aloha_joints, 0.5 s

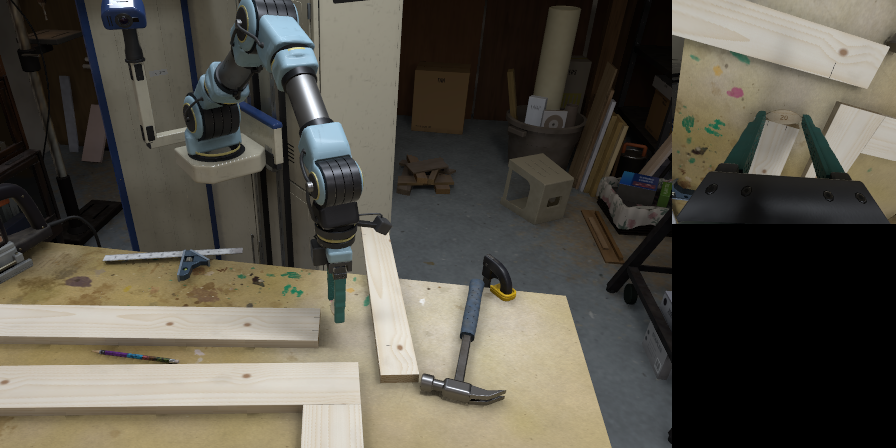R joints -2 46 -11 82 10 54 102, 779 -182 67, -1 0 -100, 91 -40 -1, 53. Torso joints 720. Camera 1402 -609 672, -71 49 -50, 57 82 0
[-0.039, 0.802, -0.199, 1.425, 0.179, 0.940, 1.778, 0.66, 0.720]

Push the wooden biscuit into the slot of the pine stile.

[-0.048, 1.011, -0.235, 1.056, 0.225, 1.096, 1.976, 0.54, 0.720]
